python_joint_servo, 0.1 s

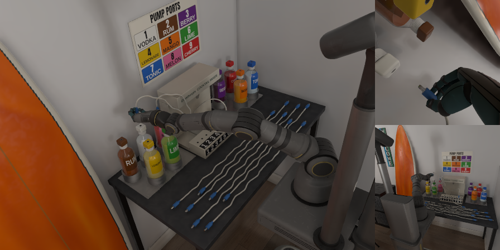R joints -35 53 -30 67 16 -23 -72, 766 162 314, 88 -47 -10, 48 87 11, 8, tips 13 29 104, 20 50 105, 4 48 104. Torso joints 578. Base. Camera -172 797 1072, 56 -55 -62, -75 -65 -11
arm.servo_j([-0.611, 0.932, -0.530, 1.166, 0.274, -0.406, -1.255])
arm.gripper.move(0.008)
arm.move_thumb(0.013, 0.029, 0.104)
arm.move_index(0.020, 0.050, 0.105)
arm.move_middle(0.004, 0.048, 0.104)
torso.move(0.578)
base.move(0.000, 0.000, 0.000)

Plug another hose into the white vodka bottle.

arm.servo_j([-0.613, 0.962, -0.546, 1.141, 0.288, -0.396, -1.276])
arm.gripper.move(0.000)
arm.move_thumb(0.015, 0.047, 0.098)
arm.move_index(0.018, 0.040, 0.101)
arm.move_middle(0.005, 0.042, 0.101)
